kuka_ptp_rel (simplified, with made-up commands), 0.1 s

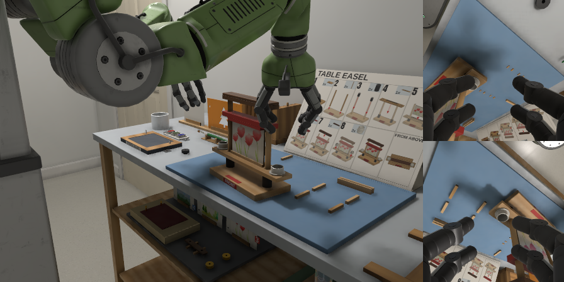R joints 2 -52 62 104 54 -119 -86, 381 -148 216, 30 22 -93, -61 79 0, 41, tips 19 -29 147, 18 28 147, -18 28 147, -18 -28 146. L joints 24 -27 55 85 75 -136 -107, 441 253 195, 23 -32 -92, 79 61 -1, 41, tips 19 28 147, 18 -29 146, -18 -29 147, -18 28 147. Torso joints 794. Base. Camera -145 -584 381, 59 76 -29, 79 -62 -2

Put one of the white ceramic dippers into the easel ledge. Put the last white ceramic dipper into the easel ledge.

R: PTP_REL {A1 -0.03, A2 0.09, A3 -0.12, A4 0.07, A5 0.03, A6 -0.07, A7 0.08}
R: GRIP(40.7)
L: GRIP(40.5)
